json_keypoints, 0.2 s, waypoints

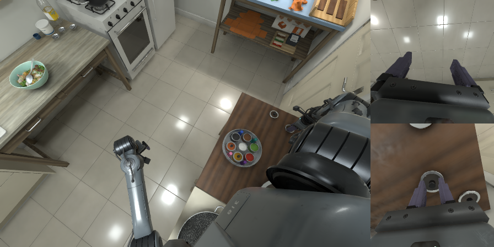R -79 -761 28, 0 0 -100, -10 -100 0, 32. L 462 33 149, 0 0 -100, 0 100 0, 94. Base. Camera 199 -40 940, 25 -26 -93, -72 -69 0
{"right": {"points": [-79.5, -760.9, 147.9, -76.8, -734.9, 27.9, -81.9, -786.2, 27.8]}, "left": {"points": [462.2, 33.2, 268.9, 462.2, 90.3, 148.9, 462.2, -23.7, 148.9]}, "base": [0.0, 0.0, 0.000]}

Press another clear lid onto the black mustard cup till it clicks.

{"right": {"points": [-79.4, -760.7, 144.9, -78.0, -746.8, 24.9, -80.7, -774.2, 24.8]}, "left": {"points": [462.2, 33.0, 268.9, 462.2, 90.0, 148.9, 462.2, -24.0, 148.9]}, "base": [0.1, -0.1, 0.000]}
